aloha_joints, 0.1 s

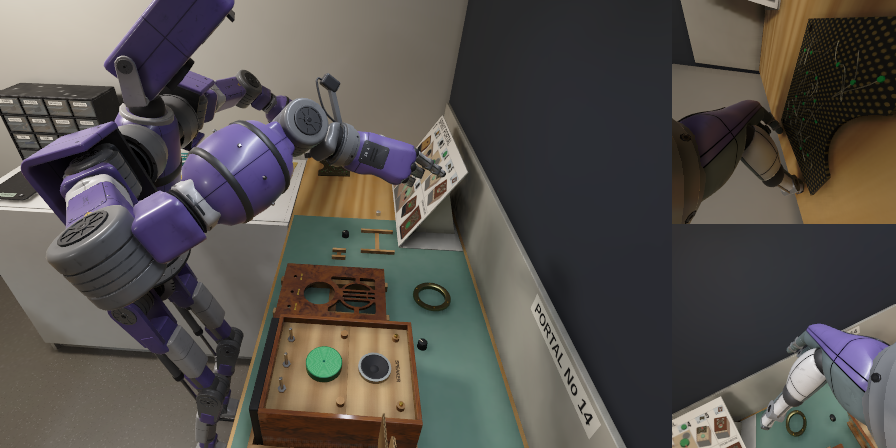R joints 121 60 -85 110 66 -53 111, 567 -153 1332, 42 73 -55, 86 -50 0, 72, tips 15 -12 123, 15 106 124, 6 44 74, -10 40 66. L joints 84 81 -116 65 8 -19 58, 385 739 913, -4 69 -72, -100 -5 1, 55, tips 15 1 124, 15 -94 125, 6 -44 74, -10 -40 66. Torso joints 512. Base. Camera 476 -774 1641, -4 81 -58, 100 7 2
[1.470, 1.412, -2.022, 1.129, 0.140, -0.328, 1.007, 0.57, 0.015, 0.001, 0.124, 0.015, -0.094, 0.125, 0.006, -0.044, 0.074, -0.010, -0.040, 0.066, 2.120, 1.048, -1.492, 1.914, 1.157, -0.926, 1.942, 0.75, 0.015, -0.012, 0.123, 0.015, 0.106, 0.124, 0.006, 0.044, 0.074, -0.010, 0.040, 0.066, 0.512, 0.000, 0.000, 0.000]

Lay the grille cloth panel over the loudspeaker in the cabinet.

[1.458, 1.406, -2.018, 1.121, 0.127, -0.326, 1.024, 0.57, 0.015, 0.001, 0.124, 0.015, -0.095, 0.125, 0.006, -0.044, 0.075, -0.010, -0.040, 0.067, 2.120, 1.047, -1.492, 1.913, 1.157, -0.926, 1.942, 0.75, 0.015, -0.012, 0.123, 0.015, 0.106, 0.124, 0.006, 0.044, 0.074, -0.010, 0.040, 0.066, 0.512, 0.000, 0.000, 0.000]
